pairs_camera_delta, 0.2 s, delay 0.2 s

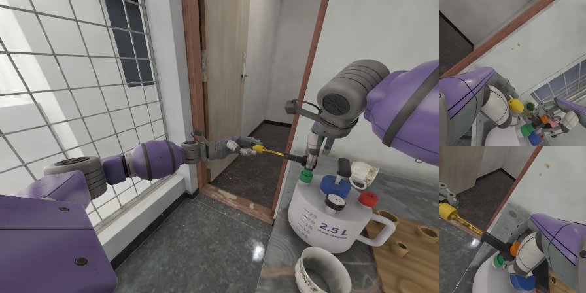R 251 39 415, 0 88 47, 53 -40 75, 35, tips 15 22 124, 24 73 125, 6 72 125, -10 40 66. L 122 9 495, 85 23 -48, -53 40 -75, 28, tips 15 -25 124, 24 -68 126, 6 -68 125, -10 -40 66. Base. Head 40 28. Camera 448, 0 -88 -47

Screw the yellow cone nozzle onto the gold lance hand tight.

R: position x=+0 y=+0 z=+0 grip=+1 thumb thumb_x=+0 thumb_y=-1 thumb_z=+0 index index_x=+1 index_y=+0 index_z=+0 ring ring_x=+0 ring_y=+0 ring_z=+0 | L: position x=+3 y=-3 z=+3 rotation rx=+0.4 ry=+1.4 rz=+0.7 grip=-7 thumb thumb_x=+0 thumb_y=-4 thumb_z=+0 index index_x=+0 index_y=+6 index_z=+0 middle middle_x=+0 middle_y=+5 middle_z=+0 ring ring_x=+0 ring_y=+0 ring_z=+0 | base forward=+0 left=+0 turn_left=+0.0
